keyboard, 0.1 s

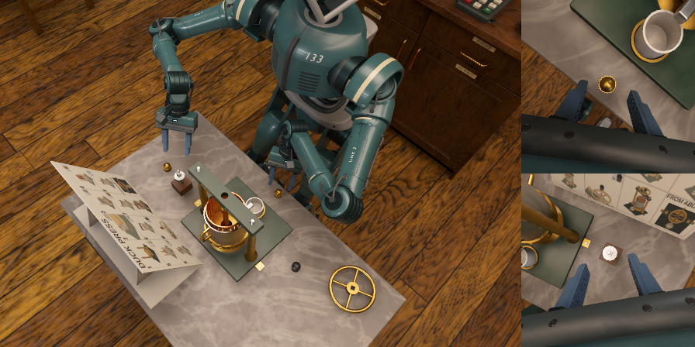R -213 995 664, -9 90 -44, -99 -2 16, 55. L 110 1137 629, -14 91 -40, -95 -1 32, 56. Base. Camera 1178, 3 86 51, 100 -4 0

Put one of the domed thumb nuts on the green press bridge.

R> a7 f17 w10 e4 L> a1 f9 s3
